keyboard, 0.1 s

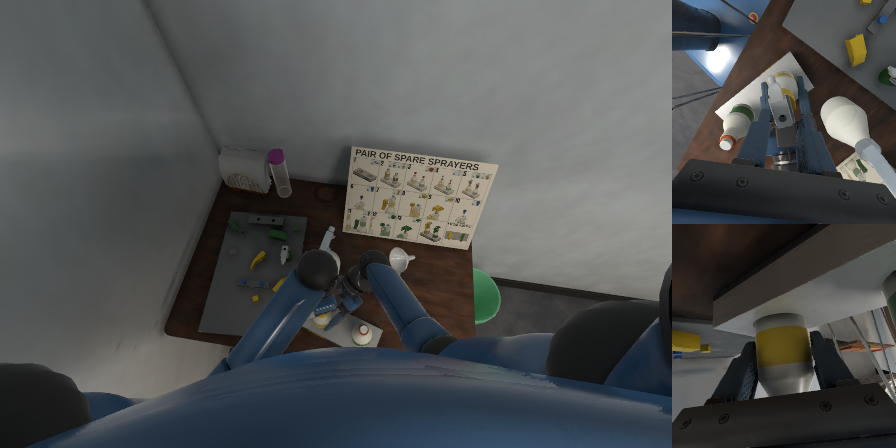R -39 923 199, -61 65 -45, 60 2 -80, 58. L -36 780 203, -1 100 0, -29 0 96, 32. Base. Camera 990, 0 88 47, 100 0 0

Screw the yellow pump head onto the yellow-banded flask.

R> r1 e1 z12 L> q13
